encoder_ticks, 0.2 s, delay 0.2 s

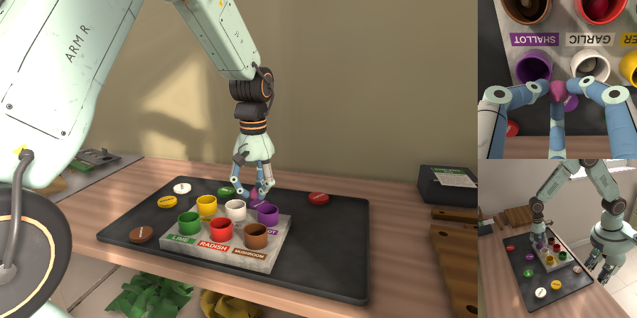R joints 9 26 102 2 44 -70, 478 -72 941, 1 1 -100, 50 87 1, 23, tips 0 -19 146, 18 10 146, -16 9 146. Torso joints 278. Base. Camera -128 -295 1267, 86 37 -35, 38 -92 -5
2146,2342,3214,2075,2544,1249,23,0,-19,146,18,10,146,-16,9,146,278,0,0,2048

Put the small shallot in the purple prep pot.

2190,2360,3231,2079,2511,1201,8,0,-11,143,8,5,141,-6,2,141,278,0,0,2048
